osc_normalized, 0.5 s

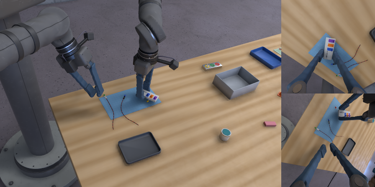R 477 -19 95, 42 15 -89, 87 20 45, 14. L 576 132 39, 0 0 -100, 7 -100 0, 31. Camera 877 -471 683, -33 64 -70, 84 53 9

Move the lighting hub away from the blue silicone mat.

[0.000, 0.000, 0.000, 0.000, 0.000, 0.000, 0.77, 0.128, 0.004, 0.000, 0.000, 0.009, -0.593, 0.65]
